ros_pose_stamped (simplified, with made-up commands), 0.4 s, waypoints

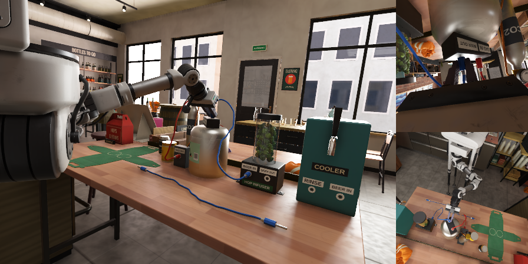R 905 258 271, 78 12 -61, -16 99 -1, 16. Camera 202 -344 327, 71 69 -15, 70 -71 6
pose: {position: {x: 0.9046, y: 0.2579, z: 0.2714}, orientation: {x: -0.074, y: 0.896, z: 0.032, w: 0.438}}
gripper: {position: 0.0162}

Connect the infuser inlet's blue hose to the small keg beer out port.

pose: {position: {x: 0.9046, y: 0.2579, z: 0.2714}, orientation: {x: -0.074, y: 0.895, z: 0.032, w: 0.438}}
gripper: {position: 0.0402}
